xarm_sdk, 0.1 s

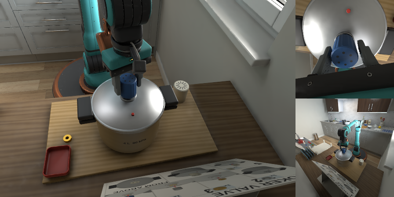R 688 -94 213, 0 0 -100, 7 -100 0, 53. Camera 1046 -265 614, -55 37 -75, 50 86 6
arm.set_servo_cartesian([688.4, -94.3, 212.7, 179.8, -0.2, 4.0])
arm.set_gripper_position(412)

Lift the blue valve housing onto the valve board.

arm.set_servo_cartesian([688.4, -94.5, 212.5, 179.9, -0.2, 4.0])
arm.set_gripper_position(103)
